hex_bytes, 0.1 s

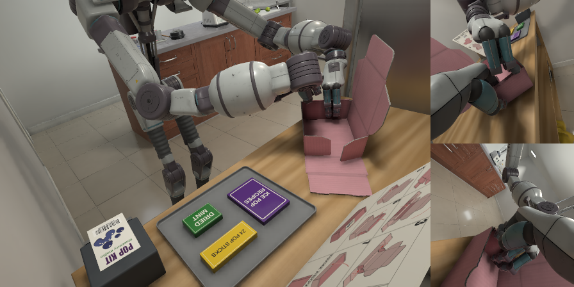R 298 407 831, 50 84 21, 8 -28 96, 0, tips 47 83 122, 29 55 79, 8 50 80. L 345 450 831, 5 99 -15, 29 13 95, 3, tips 22 -49 151, 29 -74 154, 6 -73 154. Base. Camera 1363, -7 54 84, 99 14 0

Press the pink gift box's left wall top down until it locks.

8107EF819800800800FFF7FD7FA8168048137F1800800800800800800800800800FFF800800800800800800800800800800800800
